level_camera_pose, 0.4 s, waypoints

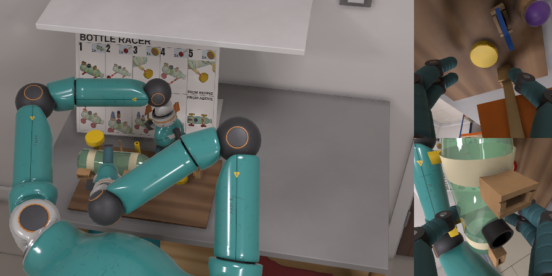R -264 1117 1015, -12 44 89, -5 89 -44, 53, tips 0 -37 145, 12 34 146, -12 34 147. L -118 1301 1173, 17 97 -19, 67 3 74, 66, tips 0 42 146, 12 -41 147, -12 -41 147. Camera 1362, -2 71 70, 100 3 0
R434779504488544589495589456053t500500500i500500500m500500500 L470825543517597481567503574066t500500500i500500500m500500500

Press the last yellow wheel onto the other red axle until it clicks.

R434779504488544589494589456038t500522495i500479496m500481496 L471832544517597481567503574053t500492500i500507500m500507500
